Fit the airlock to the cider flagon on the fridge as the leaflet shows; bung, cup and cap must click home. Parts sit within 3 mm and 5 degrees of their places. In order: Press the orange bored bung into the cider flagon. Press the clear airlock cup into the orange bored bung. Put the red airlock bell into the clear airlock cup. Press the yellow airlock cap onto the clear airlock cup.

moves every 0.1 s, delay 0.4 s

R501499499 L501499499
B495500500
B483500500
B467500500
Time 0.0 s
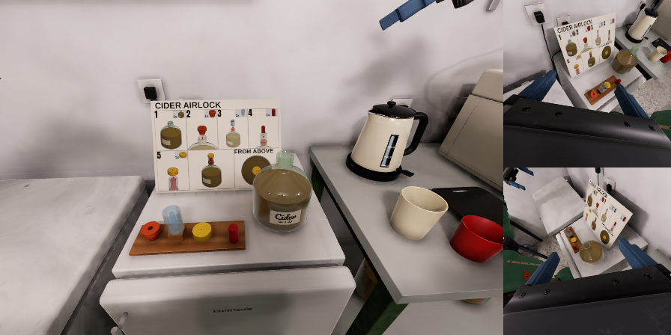C533 R559495370422560518529509595110e668561321 L402513338550558564577503436110e304546222

B454500500
B447500500
B446500500
B454500500
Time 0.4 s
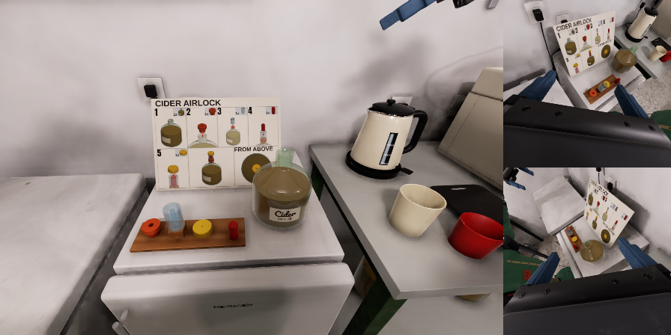C533 R559496370422560517529510595110e668561321 L402514337551559563577502436110e304546221

B467500500
B482500500
R500501503
hold
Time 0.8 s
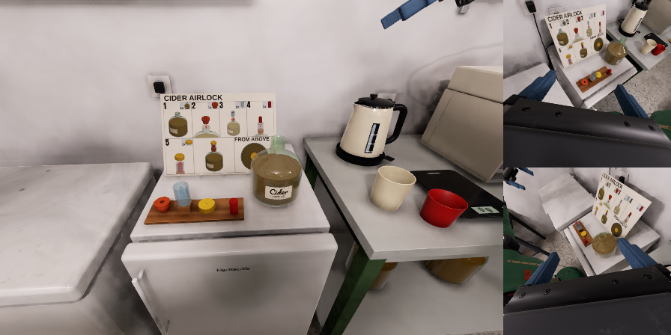C533 R559494370422560518529509595110e668561325 L402512338550558564577503436110e303546225

hold
hold
hold
hold
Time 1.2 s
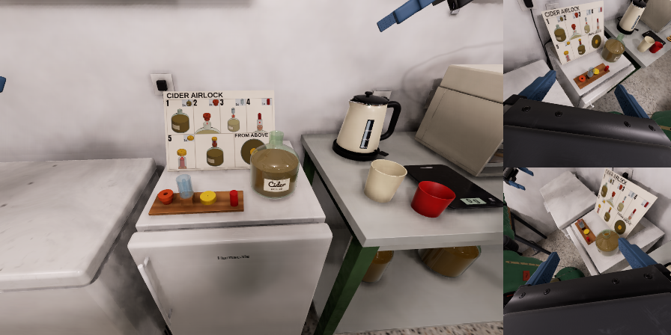C533 R559496372422560517529510595110e668562322 L402514339551558564577503436110e303547224

hold
hold
hold
hold
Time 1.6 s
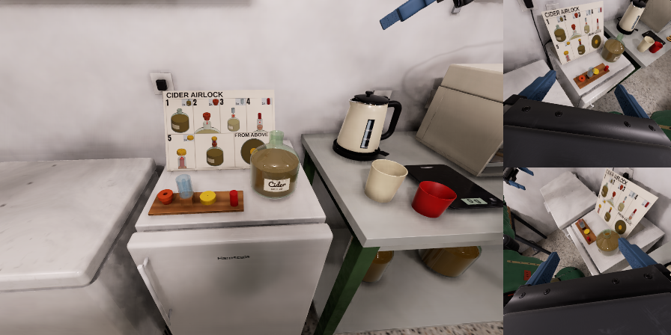C533 R559495370422560518529509595110e668561322 L402513338550558564577503436110e304546222

L505510503500500500460
L510524510500500500460
L515536517499500500460
L517541520499500501477
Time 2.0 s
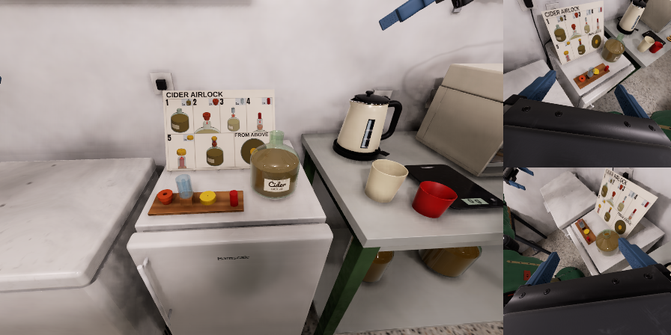C533 R559495370422560517529510595110e668561321 L402513338550558564577503436110e304546222

L519545522499500501500
L519545521499500500500
L519547521498500500500
L519547521
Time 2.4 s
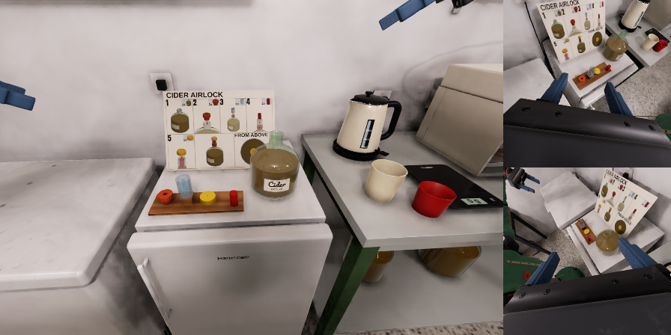C533 R559495370422560518529509595110e668561322 L407525344551559563577502436064e303547224

L519546522499500501500
L519546522499500501500
L519546522498500501500
L520546522e507528538
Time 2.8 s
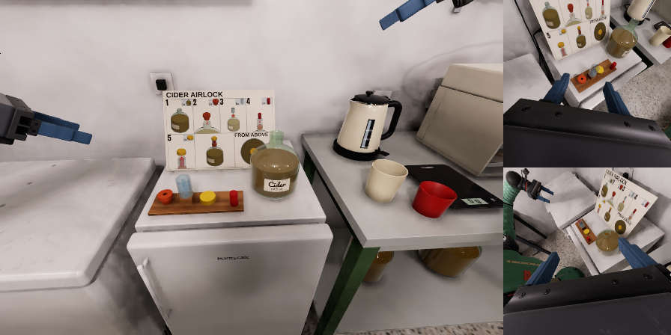C533 R559495370422560518529509595110e668561321 L414545353550561562577501436064e303552234

L519543521e508528534
L517538519499499501500e508528532
L514529515
L511520512500500500500
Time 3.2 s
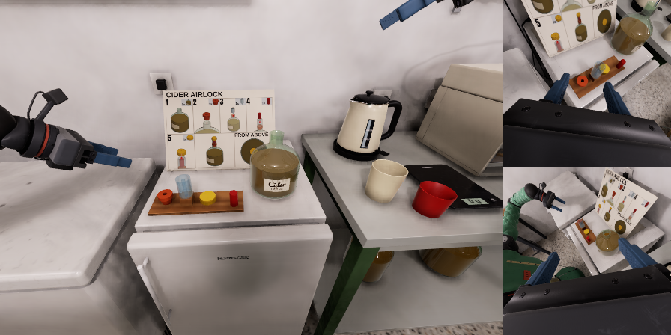C533 R559495370422560518529509595110e668561321 L422565363550562560577500436064e304563248

L506509506
L502503501
hold
hold
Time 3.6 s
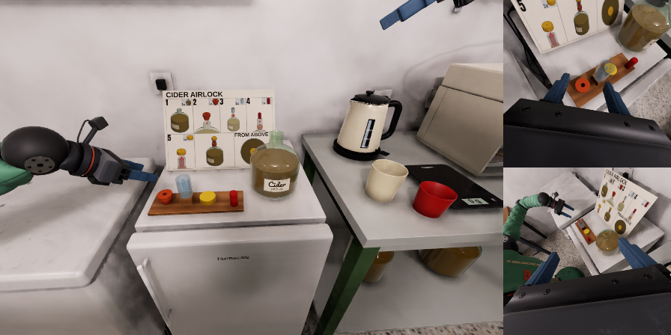C533 R559495370422560518529509595110e668561321 L429580371549564559577500436064e307573260

hold
hold
L500498499
L500497498
